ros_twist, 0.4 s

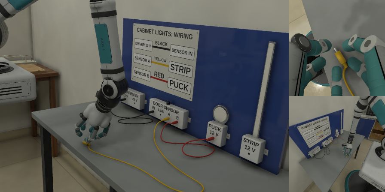R 374 -24 847, -11 54 -83, 16 -82 -55, 38, tips 0 -27 147, 25 -8 147, 16 21 147, -16 22 147, -26 -8 147. Base. Camera -113 -912 1301, 62 73 -29, 77 -64 5

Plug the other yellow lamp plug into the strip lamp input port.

twist: {linear: {x: -0.007, y: -0.004, z: -0.051}, angular: {x: -0.01, y: 0.00, z: 0.06}}
gripper: {position: 0.039}
thumb: {thumb_x: 0.000, thumb_y: 0.000, thumb_z: 0.000}
index: {index_x: 0.000, index_y: 0.000, index_z: 0.000}
middle: {middle_x: 0.000, middle_y: 0.000, middle_z: 0.000}
ring: {ring_x: 0.000, ring_y: 0.000, ring_z: 0.000}
little: {little_x: 0.000, little_y: 0.000, little_z: 0.000}
cmd_vel: {linear: {x: 0.000, y: 0.000}, angular: {z: 0.000}}
